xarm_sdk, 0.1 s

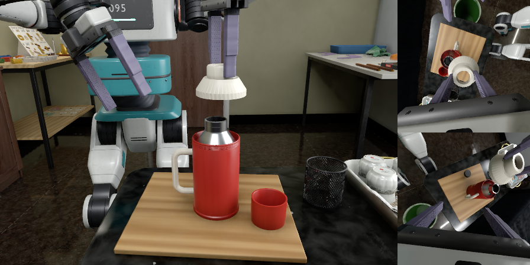R 473 65 262, 4 43 -90, 65 67 35, 128. L 446 272 312, -1 0 -100, -95 -31 1, 61. Base. Camera 1090 196 391, -95 3 -32, 4 100 -2
right.set_servo_cartesian([472.6, 65.0, 262.5, 158.8, -15.0, 141.6])
right.set_gripper_position(850)
left.set_servo_cartesian([446.0, 272.0, 312.2, 179.5, 0.0, -71.8])
left.set_gripper_position(404)
base.move(0.0, 0.0, 0.0)

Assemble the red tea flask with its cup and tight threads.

right.set_servo_cartesian([501.6, 88.7, 237.5, 155.6, -25.5, 131.2])
left.set_servo_cartesian([492.9, 258.9, 306.2, 180.5, 0.1, -57.3])
left.set_gripper_position(346)
base.move(-0.1, 0.0, 0.0)
